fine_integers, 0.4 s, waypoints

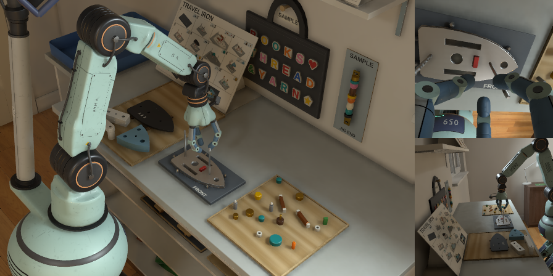R 361 -57 126, 1 -16 -99, -31 -94 15, 27, tips 0 -21 147, 18 11 147, -19 11 146. Base. Camera -560 -1107 1261, 52 58 -62, 75 -66 0
36075,-5746,12635,29509,-4691,466,2695,0,-2131,14682,1830,1089,14661,-1901,1073,14625,0,0,0

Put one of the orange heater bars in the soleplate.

37752,-12687,15125,29996,-3240,292,2742,0,-2147,14681,1854,1110,14660,-1938,1082,14624,-7,-2,0
